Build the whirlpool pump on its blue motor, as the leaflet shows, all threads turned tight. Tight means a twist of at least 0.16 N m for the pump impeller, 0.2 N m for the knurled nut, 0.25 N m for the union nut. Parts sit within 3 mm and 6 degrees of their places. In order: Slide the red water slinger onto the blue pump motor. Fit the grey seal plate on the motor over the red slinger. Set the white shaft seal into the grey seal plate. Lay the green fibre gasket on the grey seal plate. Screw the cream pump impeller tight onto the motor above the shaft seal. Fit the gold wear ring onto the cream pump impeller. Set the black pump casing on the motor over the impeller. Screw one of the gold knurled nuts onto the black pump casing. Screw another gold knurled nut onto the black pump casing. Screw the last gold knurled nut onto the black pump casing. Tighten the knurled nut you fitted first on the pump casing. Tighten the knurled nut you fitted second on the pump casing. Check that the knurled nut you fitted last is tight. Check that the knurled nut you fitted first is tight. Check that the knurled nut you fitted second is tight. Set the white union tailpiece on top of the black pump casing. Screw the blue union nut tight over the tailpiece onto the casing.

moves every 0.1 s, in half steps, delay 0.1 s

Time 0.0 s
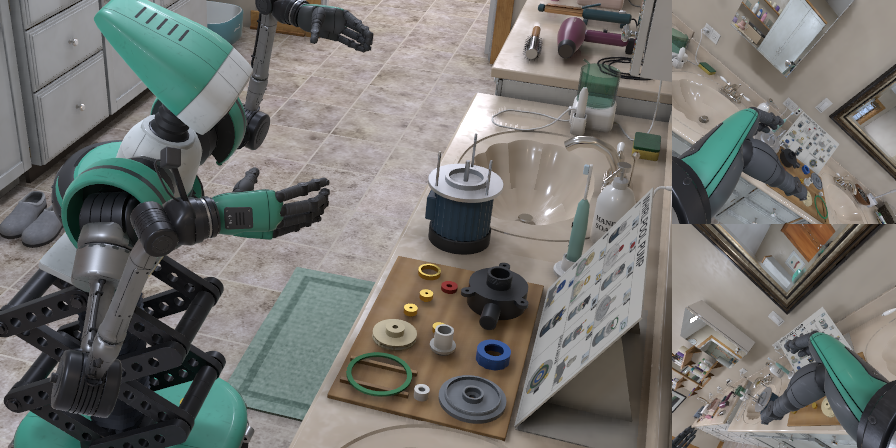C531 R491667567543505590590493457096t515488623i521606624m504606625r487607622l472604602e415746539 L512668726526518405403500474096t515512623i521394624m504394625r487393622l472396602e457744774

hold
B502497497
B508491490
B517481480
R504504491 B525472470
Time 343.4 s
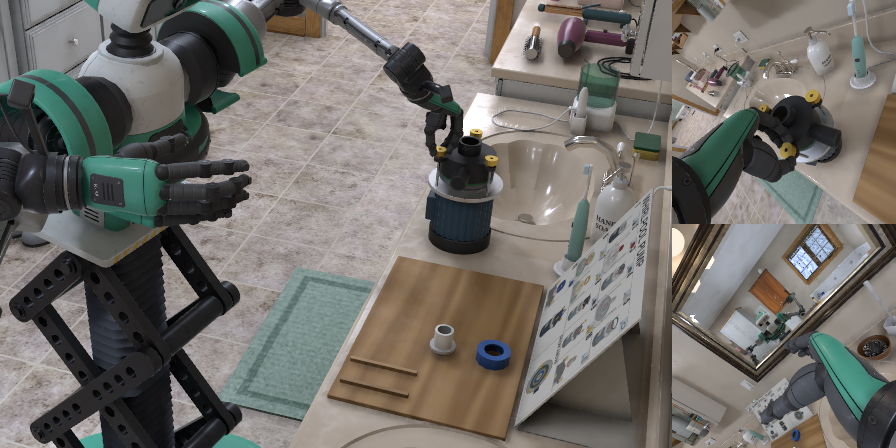C531 R472618490573504568568493427096t515488623i521606624m504606625r487607622l472604602e386693502 L564708683499600501409499458018t516470624i523437625m506437625r490460564l479461557e478640727

L497500501497602501500i499511496r500500497l501500497
L497500501497594501500m500510496
L497500501496584500500i498511497r500500497l500500498
L497500501496578498500r500500497l500500498
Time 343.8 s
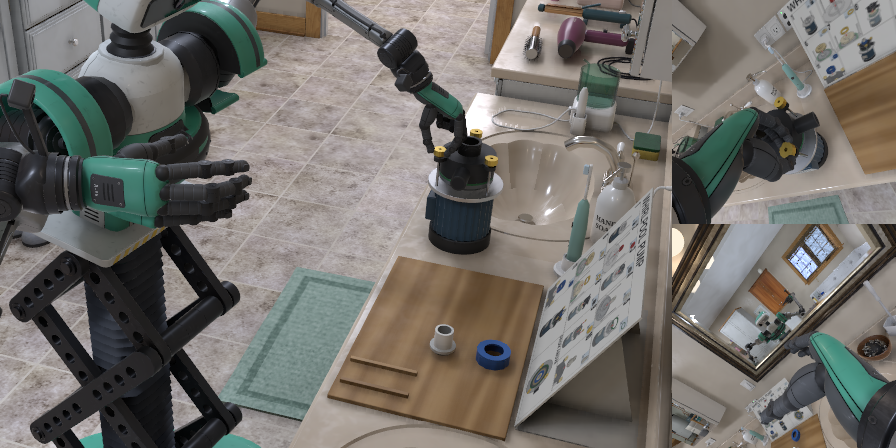C531 R472618490573504568568493427096t515488623i521606624m504606625r487607622l472604602e386693502 L564708683499600501401498517017t515470624i524438625m506437625r490460561l480461555e471635728

L499500502498576499500e499536508
L499500502497578501500r500499498l500499498e510562511
L499500502497584501500
L499500502497594501500
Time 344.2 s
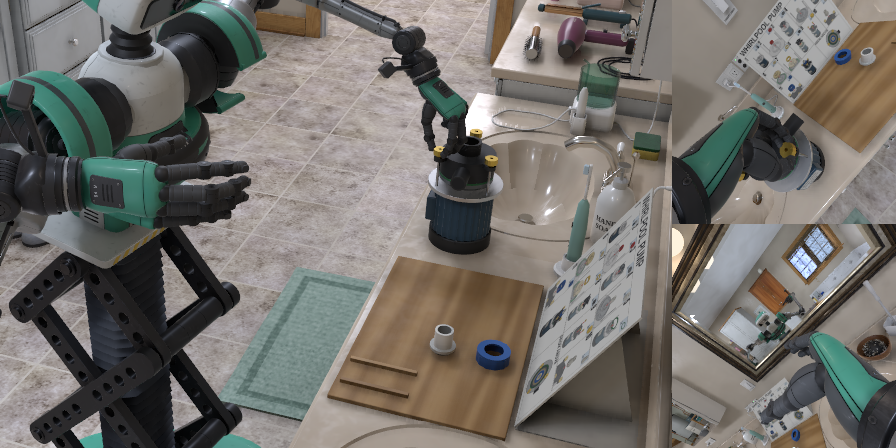C531 R472618489573504568568493427096t515488623i521606624m504606625r487607622l472604602e386693502 L564708683500600501429499571018t515470624i524438626m507437625r491459558l479460552e471643729

L499500502499606502500t500482494r499499499l500499499
L500498500498612504500
L500498500498614504500
L502498501499614502500r500499499l500499499
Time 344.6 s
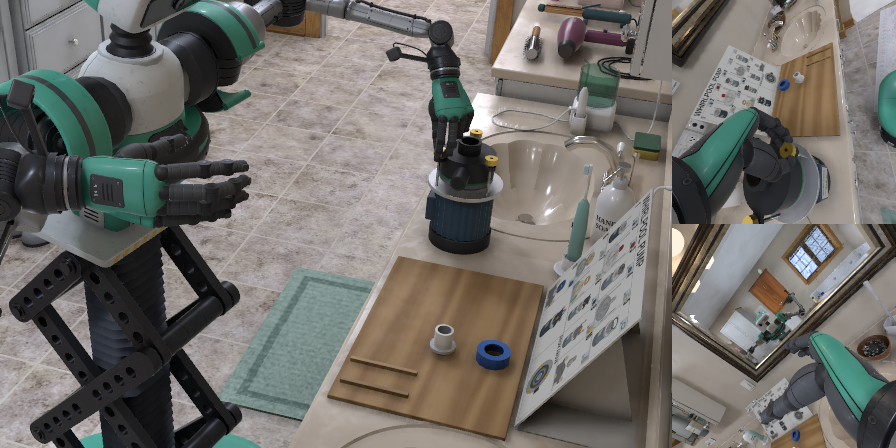C531 R472618490573504568568493427096t515488623i521606624m504606625r487607622l472604602e386693502 L564708683500600501487499599018t515470624i524438626m507437625r490458557l478459551e482649727

L502498501499616502500
L502498501499614502500
L502498501501610503500
L502496501501574503500
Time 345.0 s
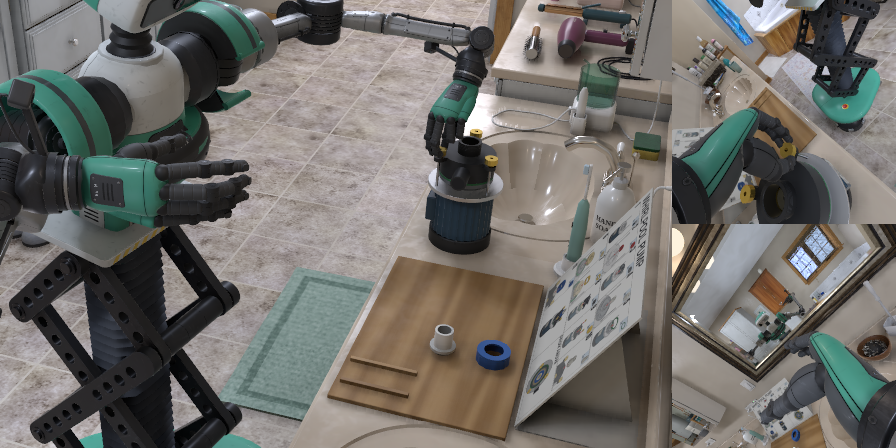C531 R472618490573504568568493427096t515488623i521606624m504606625r487607622l472604602e386693502 L564708683500600500569500572018t515470624i524438626m507437625r490458556l478458551e504656714

hold
L499496502502506501500
hold
Lt501486496i498508497m499508497r500499500
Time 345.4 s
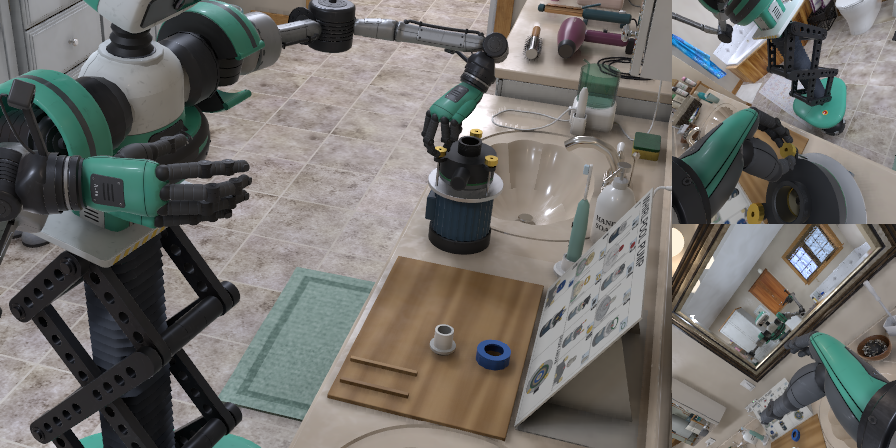C531 R472618490573504568568493427096t515488623i521606624m504606625r487607622l472604602e386693502 L564708683499600500579501561018t515470624i524438626m507437625r490458556l478458551e506657711

L500498500500494500500t500494499i499503499m500503499
L500498500501484498500t500501500i500499500m500499500r500501500
L500498500501450498500t500501500i500499500r500501500
L498500499503412499500t501502500i500498500m500499500
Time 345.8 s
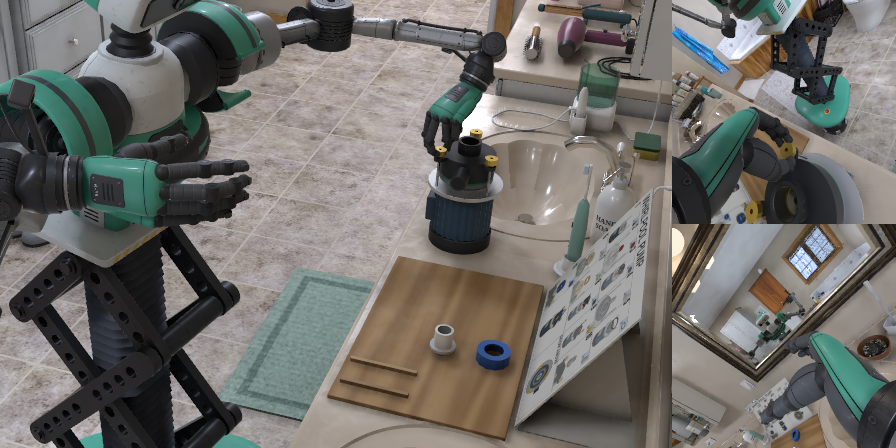C531 R472618490573504568568493427096t515488623i521606624m504606625r487607622l472604602e386693502 L564708683500600500574500568021t514471624i524436626m507435626r490458556l478458551e505657712

L497500501500388500500t501502500i500498500m500498500
L497500501501382498500t500505500i500494500m500495500r500500501l500500501e408474560
L497500501501382498500t500503500i500494500r500500503l501503503
L496500498499382497500t500502500i500496500r500501504l500501504e397478544
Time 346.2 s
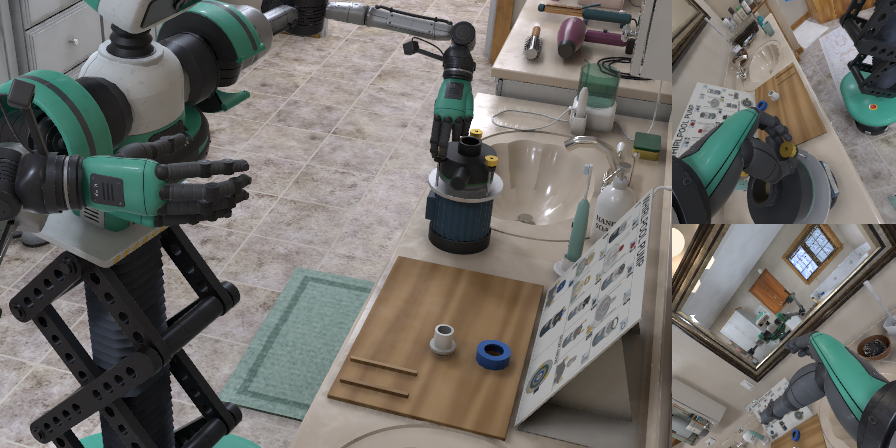C531 R472618490573504568568493427096t515488623i521606624m504606625r487607622l472604602e386694502 L564708683499600502497498600030t515475624i524431626m507430626r490458557l478459552e487651725

L496498498499386497500m500500499r500502507l501502504
L497498497499390497500t500501500r500501505l500501505
L496502498501400498500i500501499r500500504
L496500498501412498500r500500502l500499503
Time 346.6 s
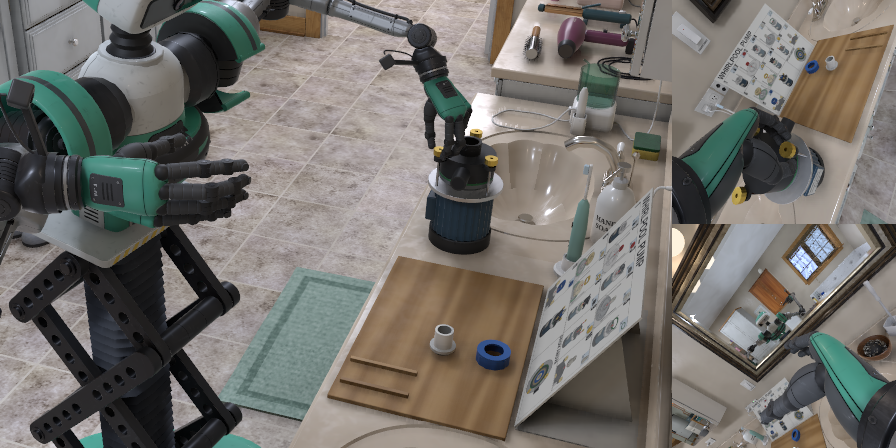C531 R472618490573504568568493427096t515488623i521606624m504606625r487607622l472604602e386694502 L563708683498600501428498570031t515476624i524430626m507430625r490460564l478461557e471644729

L497500497501420498500r500500502l501500502
L497498497501422498500e491448490
L497500497501424498500
L499500497501424498500
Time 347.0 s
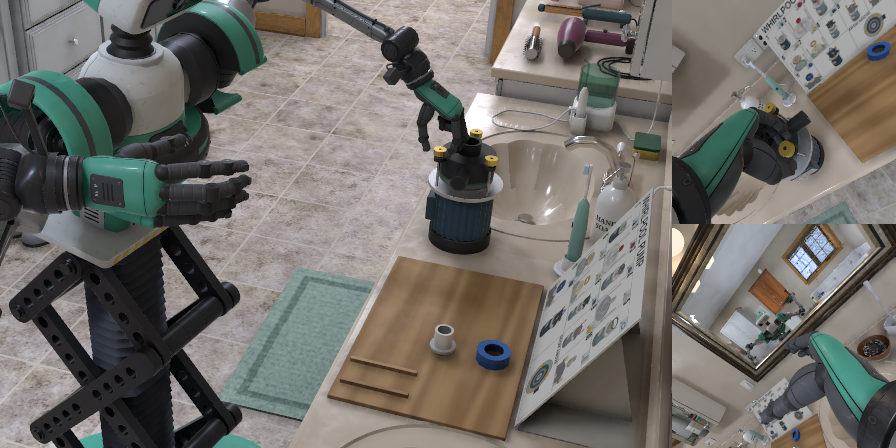C531 R472618490573504568568493427096t515488623i521606624m504606625r487607622l472604602e386694502 L563708683499600501404498528031t515476624i524431625m507430625r490460566l479461559e469637728

L501500498501414498500
L501498498501398498500
L503498499503386499500
L504498500503382499500
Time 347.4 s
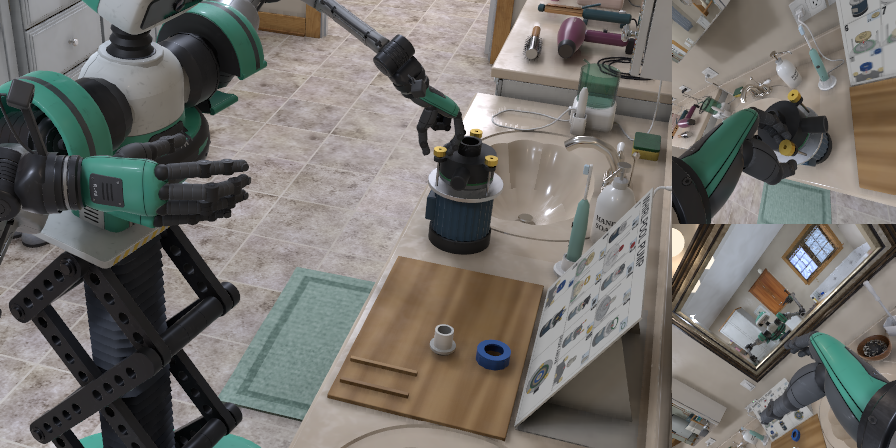C531 R472618490573504568568493427096t515488623i521606624m504606625r487607622l472604602e386694502 L563708682499600500406499465031t515476624i524430625m507430625r490460566l479461559e474636727

L504500500503382499500
L504500502504382500500
L500500500504410502500
L499502497503456503500
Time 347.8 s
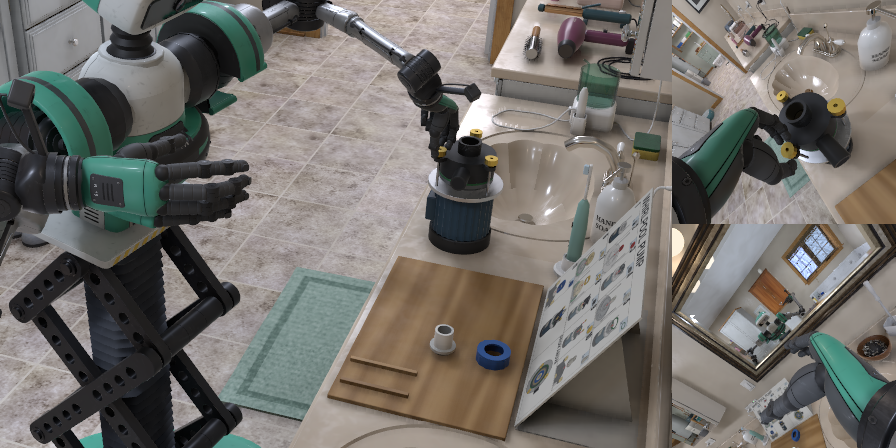C531 R472618490573504568568493427096t515488623i521606624m504606625r487607622l472604602e386694502 L564708683501600500466500406031t515476624i524430625m507430625r490460566l479461559e495652720

L498500499501488503500
hold
Li500499500
Lt500496500i500503500m500504500
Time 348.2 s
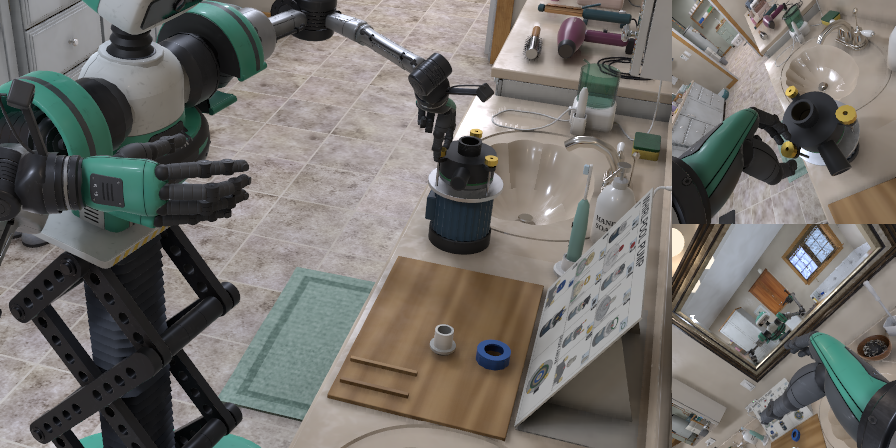C531 R472618490573504568568493427096t515488623i521606624m504606625r487607622l472604602e386694502 L563708683500600500471500404031t515476624i524430625m507430625r490460566l479461559e497654719

L502502501500504500500
L502500501500506500500t500496500m500504500
L502500501500508500500t500496500i500503500m500504500
L500500500499514502500t500496500i500503500m500504500
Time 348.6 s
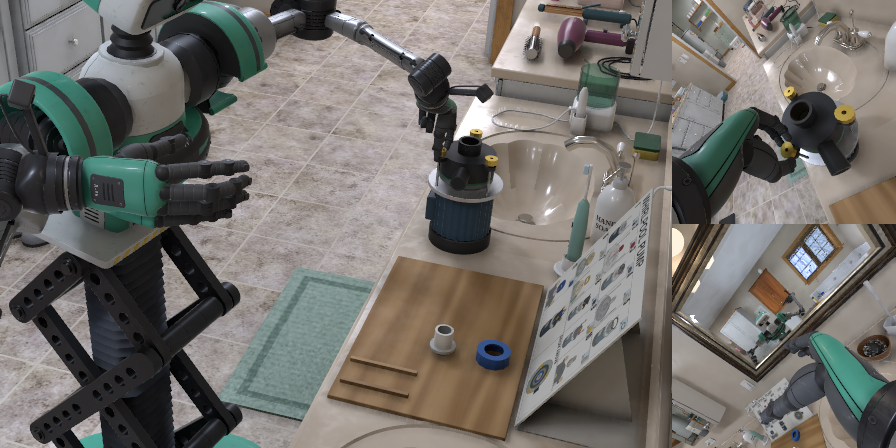C531 R472618490573504568568493427096t515488623i521606624m504606625r487607622l472604602e386694502 L564708683500600501468501405023t515472624i524433625m507434625r490460566l479461559e497653719

L500500500499522502500t500496500m500499500
L499500502499548502500t500501500i500503501m500499500
L499500502498582499500t500496499i499500500m500503499
L497500501498606499500t501489497i499504499m500508498r500500498l500499498e410430535
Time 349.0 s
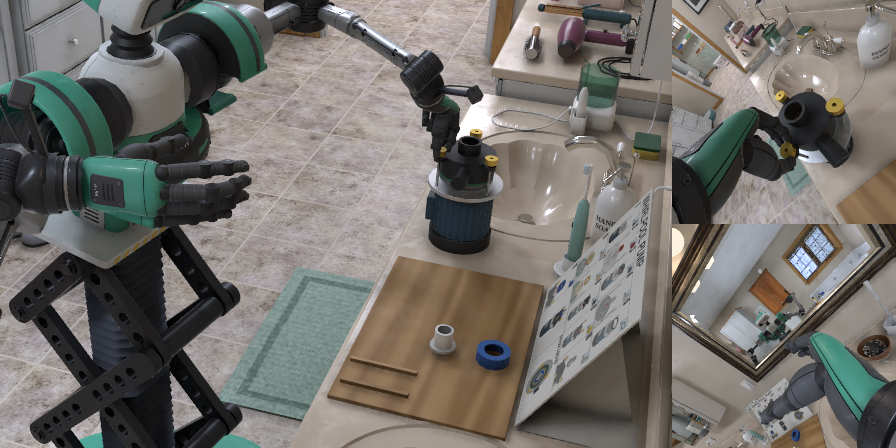C531 R472618490573504568568493427096t515488623i521606624m504606625r487607622l472604602e386694502 L564708683499600501446500416021t515471625i524436626m506434625r490460566l479461559e493650721

L495500502497614501500t502481494i499506497m499510496r500500497l500500497
L495500502497612501500t501480493i499507497m499509496
L497500503497610501500t499481494i499507498m499511496r500500497l501500497
L497498501497602501500t498483494i499508498r500500497
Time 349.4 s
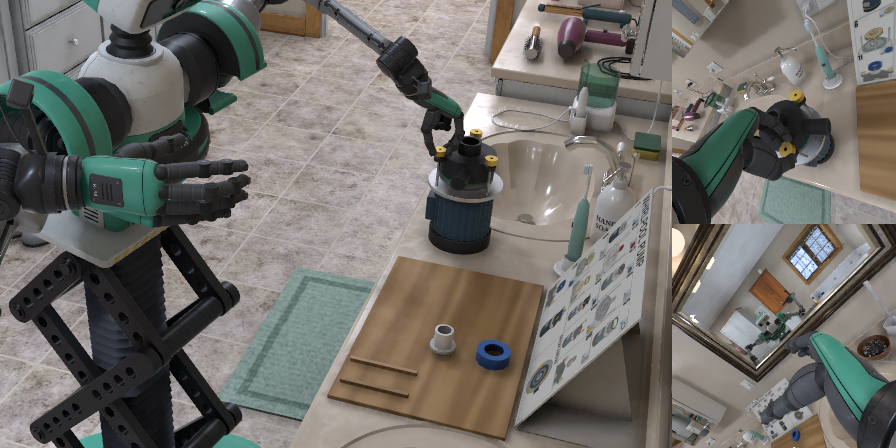C531 R472618490573504568568493427096t515488623i521606624m504606625r487607622l472604602e386694502 L563708683498600501401499488016t518467624i523436624m506436625r490460563l479461556e473635727

L499498502496588500500l501499498
L498500504496578498500t497484495r500500497l500500498
L500498504498574499500e495534511
L501498503498576499500r500499497l500500498e502566516
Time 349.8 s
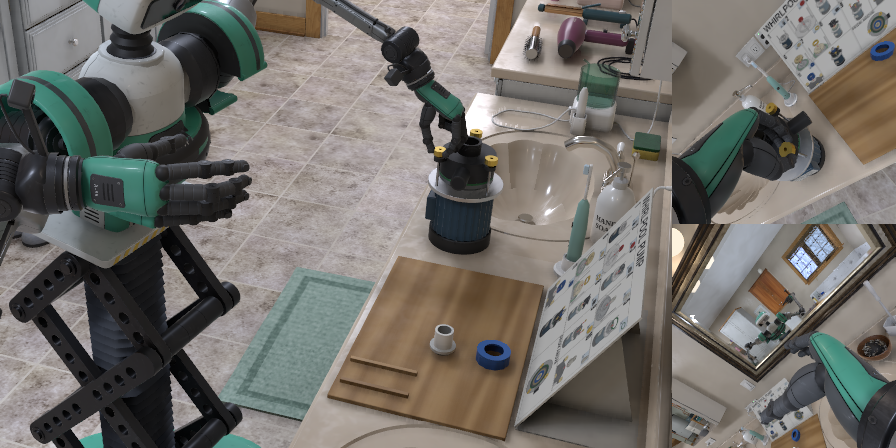C531 R472618489573504568568493427096t515488623i521606624m504606625r487607622l472604602e386694502 L563708683499600501410499544016t517468624i524437625m506436625r491460559l479461554e470635728

L502500501497582501500e517576512
L502500501497592501500
L502498501499604502500t497483494r499499499l500499499
L502498501499612502500
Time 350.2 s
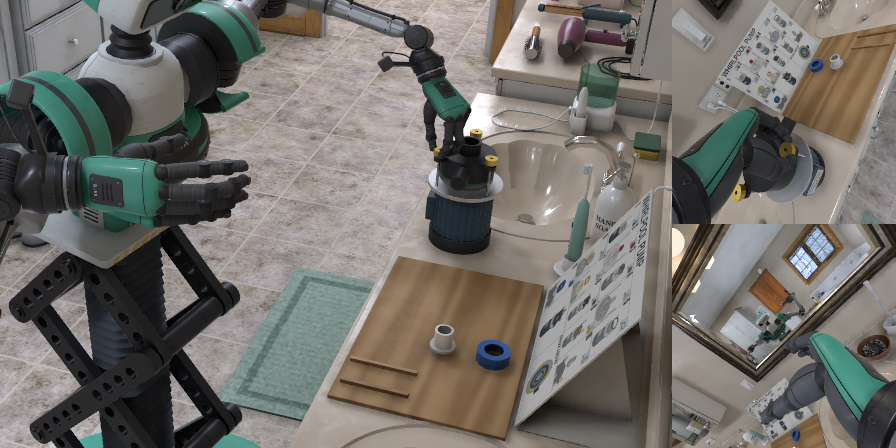C531 R472618490573504568568493427096t515488623i521606624m504606625r487607622l472604602e386694502 L563708683500600501445499584016t517468624i524437625m506436625r491459557l479460552e473646729

L502498501497614503500
L502498501497614503500r500499499l500499499
L502498501498614504500
L503496499499616502500
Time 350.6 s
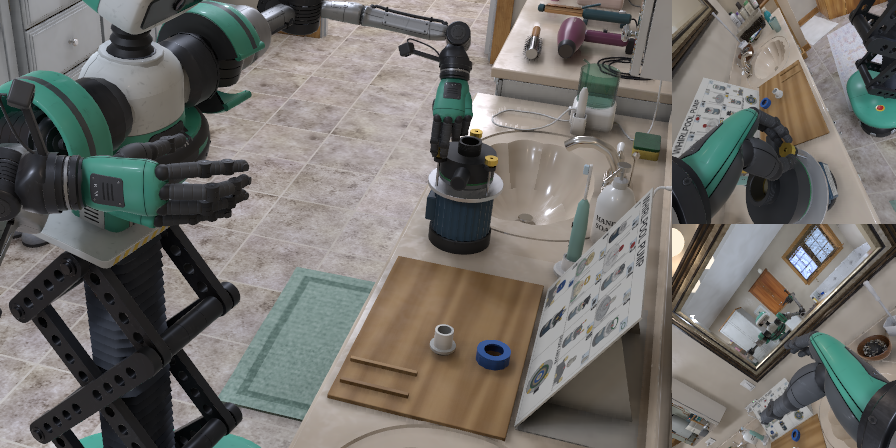C531 R472618490573504568568493427096t515488623i521606624m504606625r487607622l472604602e386694502 L563708684500600500521500598016t516468624i524437625m505436625r490458556l478459551e490652723

L503496499501616503500
L503496499501588503500e561510450
L501496498501544503500
hold
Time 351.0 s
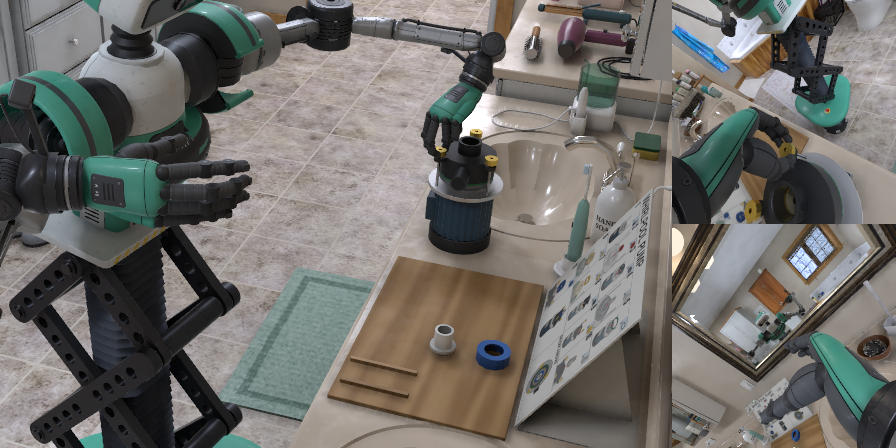C531 R472618490573504568568493427096t515488623i521606624m504606625r487607622l472604602e386693502 L564709684500600500578500562016t516468624i524437625m505436625r490458556l478459551e506656712

hold
Lt497486495i499505498m501510496r500499499
L501496498t496489496i499504499m501509496
Lt497492497i499503499m500506497
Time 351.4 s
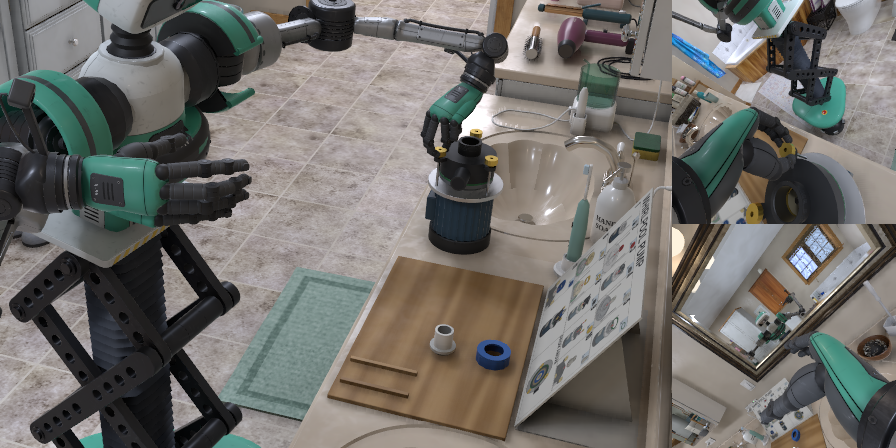C531 R472618490573504568568493427096t515488623i521606624m504606625r487607622l472604602e386694502 L564708683499600500579500562017t515469624i524437625m507436625r490457556l478459551e506656711

L501496498500494500500t500497499i500501500m499502499r500501500
L500498500500480500500t501500500i500499500m499500500
L500498500501446498500t501501500m499499500
L498500499501416498500t500501500i500498500m500498500
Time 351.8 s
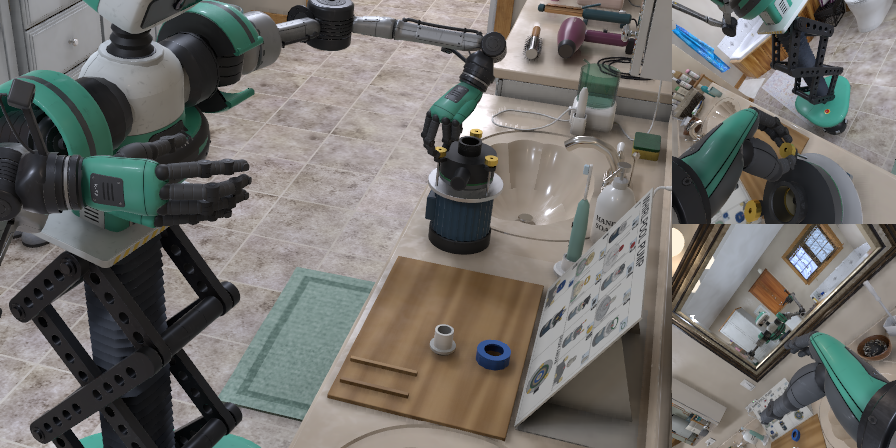C531 R472618490573504568568493427096t515488623i521606624m504606625r487607622l472604602e386694502 L564708683499600501572500569020t516470624i524436625m506434626r490458556l478459551e505656712

L498500499501400498500t500502500i500498500m500498500
L498500499501396498500t500505500i500495500m500496500r500501502l500501501
L497500501501394498500t500506500i500494500m500497500r500501506l501503503
L496500500499394497500t500504500i500497500r500501505l500502505e409480543
